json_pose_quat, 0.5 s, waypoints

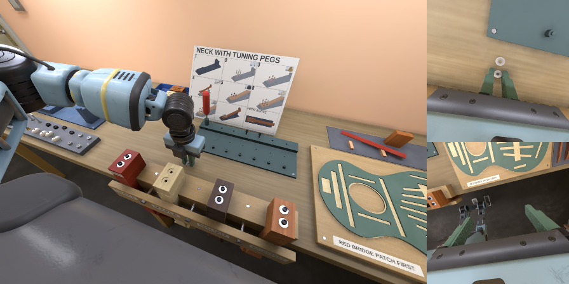R 291 -365 302, 0 0 -100, 0 -100 0, 110. L 443 210 12, 0 1 -100, -1 -100 -1, 17. Base. Head 20 48. Camera 188 27 447, 63 23 -74, 34 -94 0
{"right": {"position": [0.291, -0.365, 0.302], "rotation": [0.000, 1.000, 0.000, 0.001], "gripper": 0.110}, "left": {"position": [0.443, 0.210, 0.012], "rotation": [0.005, -1.000, 0.004, 0.002], "gripper": 0.017}, "base": [0.000, 0.000, 0.000], "head": [0.350, 0.839]}

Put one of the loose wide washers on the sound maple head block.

{"left": {"position": [0.428, 0.208, 0.129], "rotation": [0.006, -1.000, 0.004, 0.004], "gripper": 0.000}, "head": [0.349, 0.839]}
